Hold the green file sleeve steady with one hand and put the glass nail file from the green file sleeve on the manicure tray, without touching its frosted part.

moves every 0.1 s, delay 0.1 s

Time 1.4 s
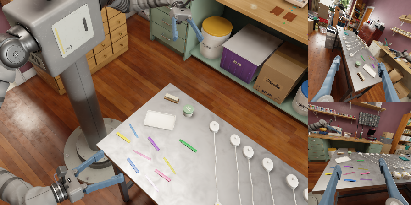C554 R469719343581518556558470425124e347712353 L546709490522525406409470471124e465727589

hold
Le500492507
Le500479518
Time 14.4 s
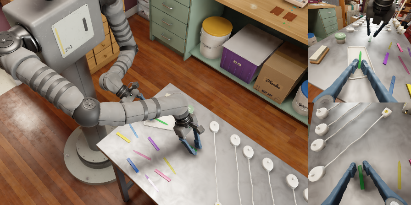C554 R550765379535589470435500424022e450686374 L505765421576550459452500412008e471755527

R481473491494495492500
R469471485493492490500
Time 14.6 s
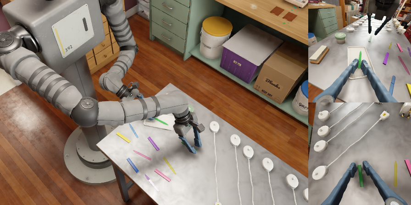C554 R549761379537588469436500423022e449683373 L505765421576550459452500412008e471755527

R459469481494489490500
R453469479494488490500
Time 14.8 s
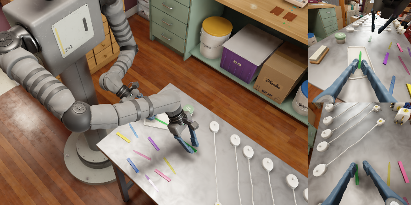C554 R544757376543584467439500421022e445680366 L505765421576550459452500412008e471755527

R450468477494487490500
R450468477494487490500
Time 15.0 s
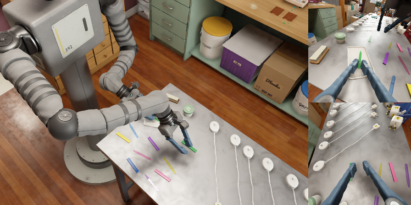C554 R537752373550581468445501417022e436677357 L505765421576550459452500412008e471755527

R453471479495488491500
R458474482496490492500e443487469
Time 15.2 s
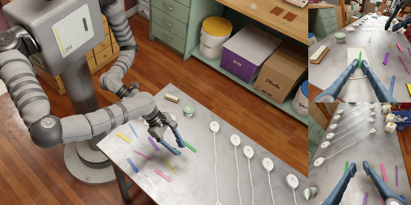C554 R527746369558576469452501412022e421674346 L505765421576550459452500412008e471755527

R467480485496492494500
R475485489497494496500
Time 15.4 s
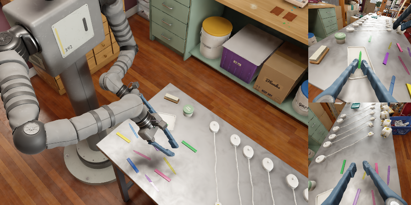C554 R522743367561573470455501410022e417673344 L505765421576550459452500412008e471755527

R485490493
R492495496499498499500
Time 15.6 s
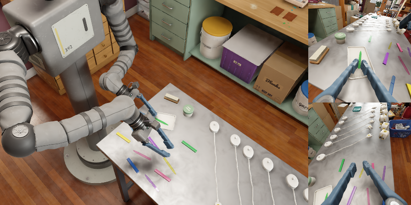C554 R519741365564571471458500409022e410671341 L505765421576550459452500412008e471755527

R497498498
hold
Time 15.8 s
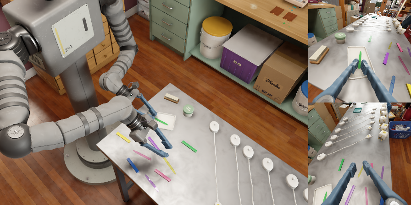C554 R517740364565571471459500409022e408671340 L505765421576550459452500412008e471755527

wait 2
L500500500500500500514
hold
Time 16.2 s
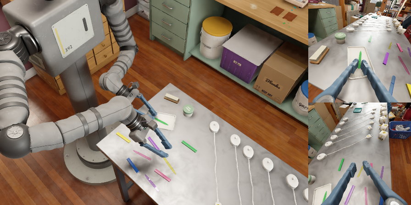C554 R517740364565571471459500409022e407671340 L505765421576550459452500412008e471755527

hold
hold
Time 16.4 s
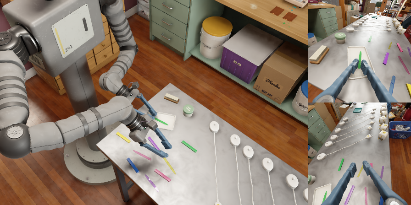C554 R517740364565571471459500409022e407671340 L505765421576550459452500412013e471755527

hold
hold
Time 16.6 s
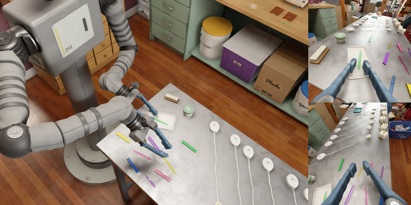C554 R517740364564571471459500409022e407671340 L505765421576550459452500412022e471755527

Le511497499
Le529492495
Le546486491
